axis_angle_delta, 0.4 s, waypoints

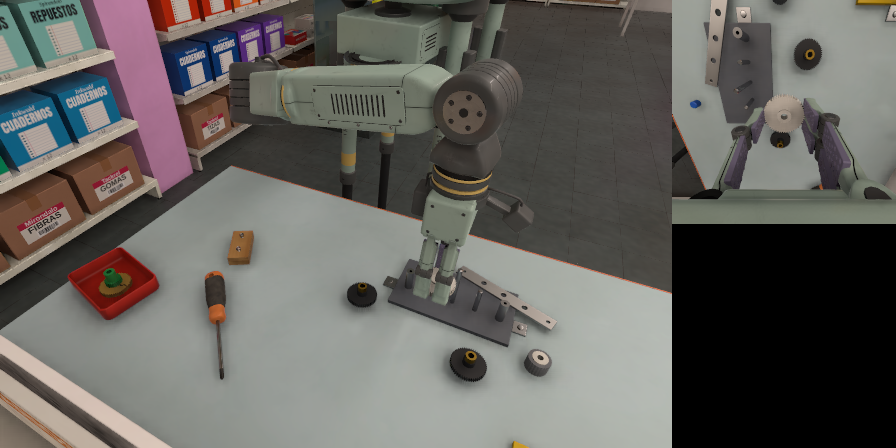R 611 338 125, 0 0 -100, 99 14 0, 48. Base. Camera 1002 440 520, -64 -45 -63, -57 82 0

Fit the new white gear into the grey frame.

position: -6.6 1.3 -0.6; rotation: -0.10 0.82 0.57 0.1; gripper: 4.3
base: 0.0 0.0 0.0
